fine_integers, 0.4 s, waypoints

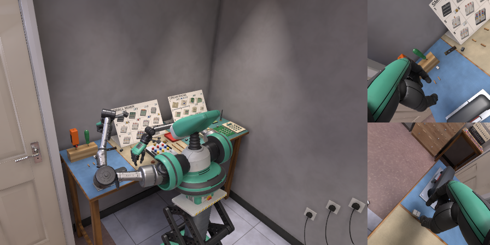R 395 167 78, 1 2 -100, -17 99 2, 13, tips 15 27 124, 15 67 126, 6 43 74, -9 40 66, -21 39 59. L 472 331 292, 0 0 -100, -99 17 0, 15, tips 15 -26 124, 15 -68 125, 6 -44 74, -9 -40 66, -21 -39 60. Base. Camera -739 862 1065, 65 -61 -45, -65 -76 8
39510,16664,7767,-2624,31226,307,1257,1496,2733,12429,1499,6668,12566,592,4312,7375,-949,3969,6615,-2095,3887,5920,47180,33127,29192,-20242,24015,37,1481,1483,-2596,12431,1516,-6802,12506,585,-4351,7401,-944,-3964,6637,-2089,-3899,5989,0,0,0

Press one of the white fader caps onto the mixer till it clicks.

39374,17576,5067,-2831,31167,472,1258,1509,2717,12432,1481,6631,12557,578,4330,7406,-952,3978,6621,-2072,3878,5917,47180,33005,29230,-20224,24044,48,1491,1498,-2519,12431,1472,-6854,12596,570,-4375,7419,-947,-3972,6641,-2068,-3891,5989,-33,-13,-8
